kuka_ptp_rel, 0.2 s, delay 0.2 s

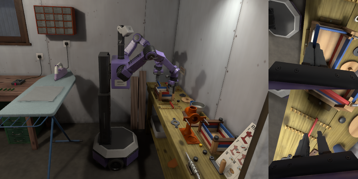R joints 142 21 22 100 -20 -63 100, 515 -209 130, 0 0 -100, 80 60 0, 24. L joints 151 3 33 109 -9 -58 -30, 438 68 150, 0 0 -100, 100 0 0, 6. Torso joints 659. Base. Camera 11 -1675 760, 10 92 -38, 100 -9 4

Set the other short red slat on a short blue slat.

R: PTP_REL {A1 -1.03, A2 -1.13, A3 -2.01, A4 -0.04, A5 0.85, A6 2.89, A7 5.96}
L: PTP_REL {A1 -0.11, A2 -0.08, A3 0.03, A4 -0.23, A5 0.05, A6 -0.14, A7 0.04}
L: GRIP(0.3)
